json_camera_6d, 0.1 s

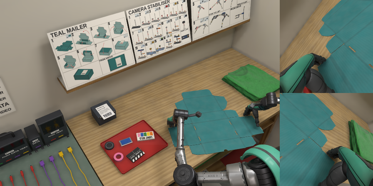R 671 159 1541, 7 87 50, -27 -46 85, 96, tips 15 -12 123, 21 106 124, 4 104 125, -13 107 122, -28 104 102. L 217 223 1482, 4 86 50, 12 49 -86, 96, tips 15 12 123, 21 -106 124, 4 -106 125, -13 -107 122, -28 -104 102. Base. Camera 2019, -2 -75 -66
{"right": {"position": [0.671, 0.159, 1.541], "rotation": [-0.962, 0.191, -0.197, -0.265, -0.462, 0.846], "gripper": 0.096, "thumb": [0.015, -0.012, 0.123], "index": [0.021, 0.106, 0.124], "middle": [0.004, 0.104, 0.125], "ring": [-0.013, 0.107, 0.122], "little": [-0.028, 0.104, 0.102]}, "left": {"position": [0.217, 0.223, 1.482], "rotation": [0.992, -0.095, 0.083, 0.119, 0.495, -0.861], "gripper": 0.096, "thumb": [0.015, 0.012, 0.123], "index": [0.021, -0.106, 0.124], "middle": [0.004, -0.106, 0.125], "ring": [-0.013, -0.107, 0.122], "little": [-0.028, -0.104, 0.102]}, "base": [0.000, 0.000, 0.000]}

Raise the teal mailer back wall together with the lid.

{"right": {"position": [0.673, 0.156, 1.545], "rotation": [-0.946, 0.222, -0.236, -0.314, -0.444, 0.839], "gripper": 0.096, "thumb": [0.015, -0.012, 0.123], "index": [0.021, 0.106, 0.124], "middle": [0.004, 0.109, 0.125], "ring": [-0.013, 0.107, 0.122], "little": [-0.028, 0.104, 0.102]}, "left": {"position": [0.224, 0.237, 1.467], "rotation": [0.984, -0.128, 0.122, 0.170, 0.481, -0.860], "gripper": 0.096, "thumb": [0.015, 0.012, 0.123], "index": [0.021, -0.106, 0.124], "middle": [0.004, -0.105, 0.125], "ring": [-0.013, -0.107, 0.122], "little": [-0.028, -0.104, 0.102]}, "base": [0.000, 0.000, 0.000]}
